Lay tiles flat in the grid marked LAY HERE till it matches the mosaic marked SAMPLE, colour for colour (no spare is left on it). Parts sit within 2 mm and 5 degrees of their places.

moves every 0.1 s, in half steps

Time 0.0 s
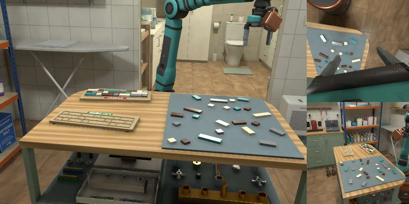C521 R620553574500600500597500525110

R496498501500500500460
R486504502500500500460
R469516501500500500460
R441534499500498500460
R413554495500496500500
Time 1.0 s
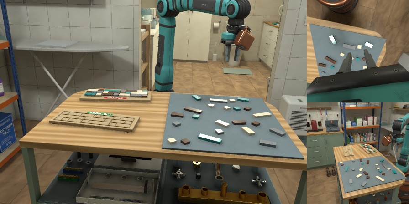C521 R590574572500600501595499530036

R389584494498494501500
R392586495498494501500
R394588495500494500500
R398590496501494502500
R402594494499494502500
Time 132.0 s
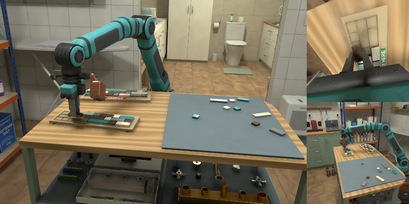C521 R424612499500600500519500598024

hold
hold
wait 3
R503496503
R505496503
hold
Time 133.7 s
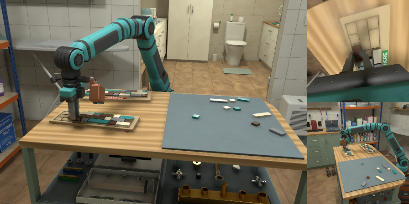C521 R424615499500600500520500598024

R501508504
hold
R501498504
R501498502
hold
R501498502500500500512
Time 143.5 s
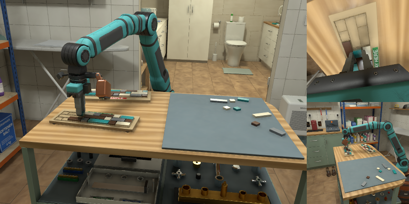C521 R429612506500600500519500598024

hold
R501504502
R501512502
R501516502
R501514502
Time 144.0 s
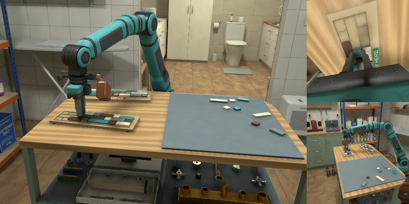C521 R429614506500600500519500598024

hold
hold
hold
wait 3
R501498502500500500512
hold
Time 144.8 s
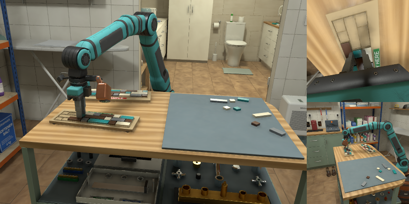C521 R429615506500600500519500598034

hold
R505490503
R509478501500502500500
R531464499500506500500
R561454496500510500500
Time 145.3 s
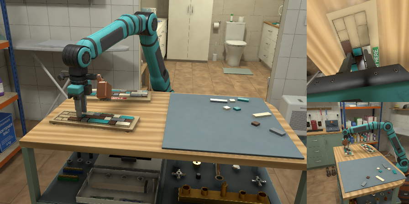C521 R429614506500600500520500598036

R596460492500514500500
R622472488500514500500
R634486486500516500500
R640492485500516500500
R641496484500516500500
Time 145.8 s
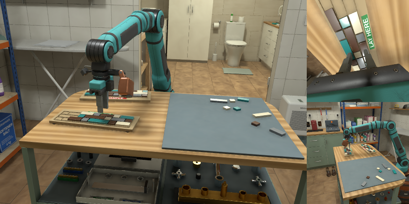C521 R454608502500600500531500595036

R642496486500514500500
R642496486498514501500
R640496486498516501500
R640498486499516498500
R640498486499516498500
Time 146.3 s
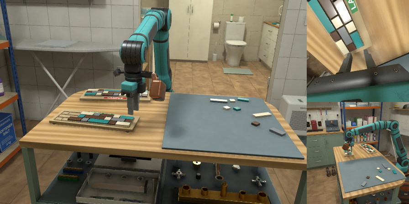C521 R484608499499600500542500591036

R642496486499516498500
R642496486500516500500
R642496486500514500500
R640496485499514498500
R640496485498516499500
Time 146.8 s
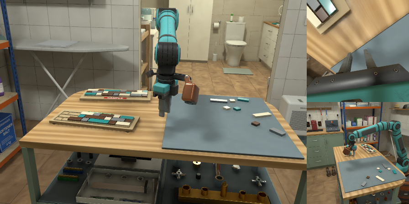C521 R515608495499600501552500585036

R640496486499516498500
R642498486500516500500
R642498486500516500500
R640498485500516500500
R640498486499516498500
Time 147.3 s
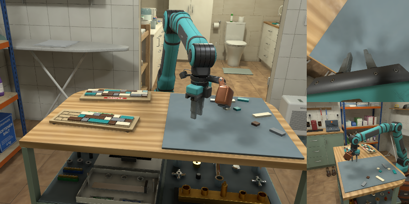C521 R545608491499600500563500578036

R640498485499514498500
R640498486499514498500
R640496486499514498500
R640498486500516500500
R640498485500516500500
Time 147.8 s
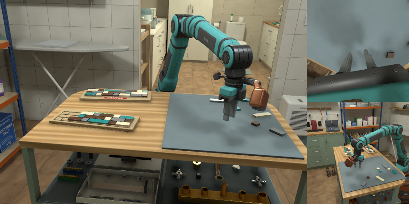C521 R575608487500600500571500571036

R640498485498516501500
R640498485499516498500
R638498487499516498500
R632506487499516498500
R620516488500516500500
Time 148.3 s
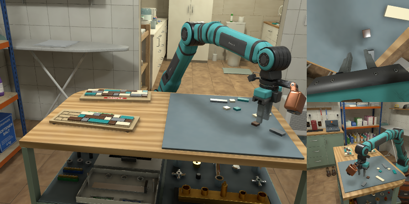C521 R605608484500600500579500561036

R589524491500514500500
R555526494499510498500
R524520497499506498500
hold
hold
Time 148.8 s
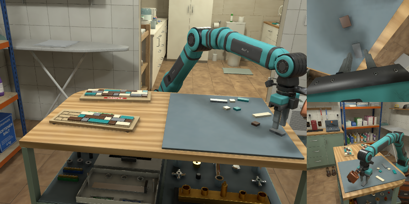C521 R618613482500600500583500555036

hold
hold
hold
hold
R494498502
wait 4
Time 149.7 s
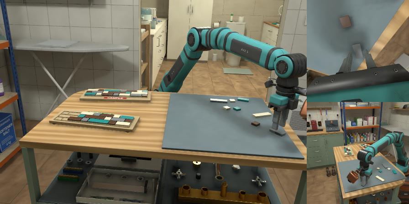C521 R617614482500600500583500556036

R496508501
R496520501
R496524501
R498520501
hold
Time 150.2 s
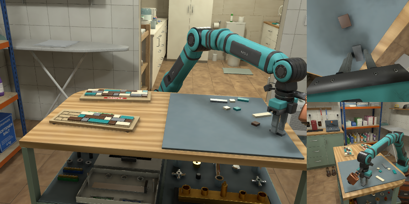C521 R617618482500600500583500556036

hold
R499498502
R499498502500502500464
hold
hold
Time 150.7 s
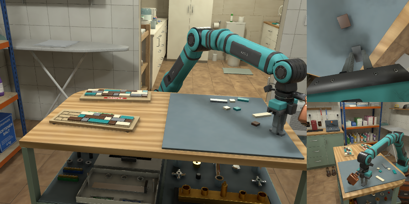C521 R617618482500600500584500555024

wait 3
R494484502500498500500
R489468504
R464450507500494500500
R435442512500490500500
R400450516500486500500
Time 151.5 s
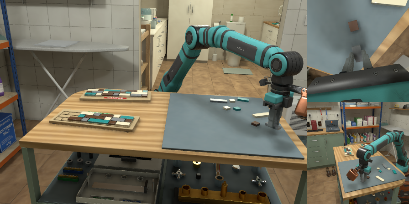C521 R610611483500600500581500558024

R377464521500484500500
R365482523500484500500
R359492524500486500500
R359496524500486500500
R359498524500486500500
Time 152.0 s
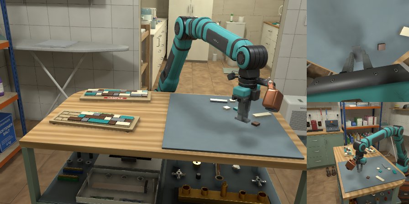C521 R582608488500600501574499567024

R361498524498484501500
R361496524498484501500
R361496524500486500500
R361496524501486502500
R361498524501486502500
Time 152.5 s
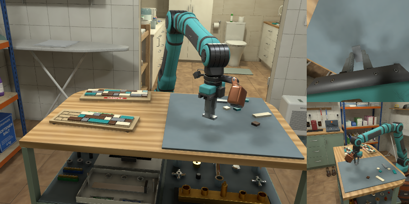C521 R552608493500600500566500575024

R361498524501484502500
R361496524500486500500
R361496524500486500500
R361498524500486500500
R361496524501484502500
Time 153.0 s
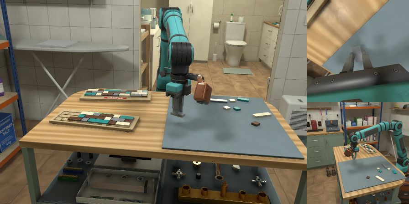C521 R522608498501600500557499582024

R361496524501484502500
R363496525501486502500
R363496525498486501500
R363496525498486501500
R363496525501484502500
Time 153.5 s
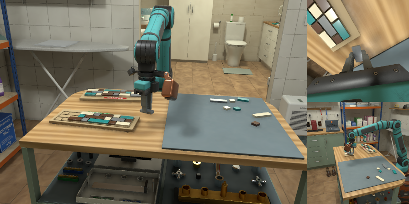C521 R494608502501600500549500587024

R363498523501484502500
R363498523501486502500
R363498523500486500500
R363496525500486500500
R363496525501486502500
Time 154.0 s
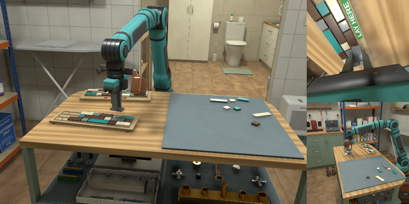C521 R462608507501600500537500593024

R363496525501486502500
R363498523501486502500
R361498524501484502500
R363500523499484502500
R375508523500484500500
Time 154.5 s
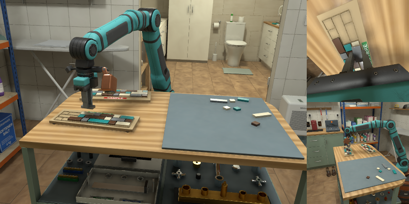C521 R432608512500600500527500596024

R395516520500486500500
R429520513500490500500
R461522508501492502500
hold
R497504503
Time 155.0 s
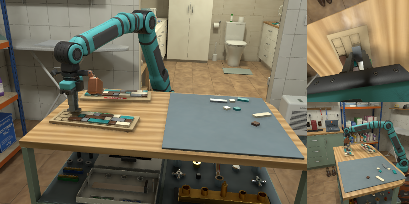C521 R419613514500600501520499598024

hold
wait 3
R505496503
hold
R505496503
hold
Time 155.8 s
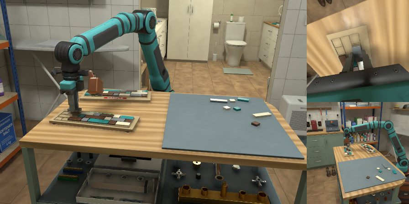C521 R420613515500600500520500598024

hold
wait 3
R501506504
R501514504
R501520502
R501516502
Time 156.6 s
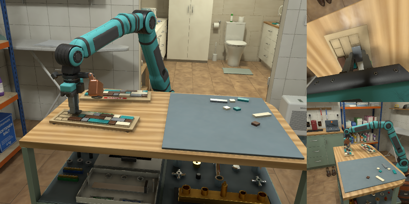C521 R420616515500600501520499598024

R501510502
hold
hold
R501498502498500501512
hold
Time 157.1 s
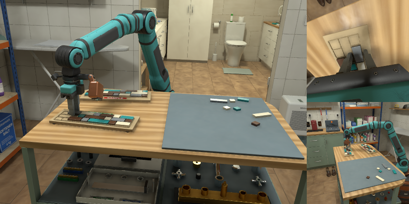C521 R419617515500600500520500598036

hold
hold
R502494501
R505484503500498500500
R514470504
R540454509500492500500
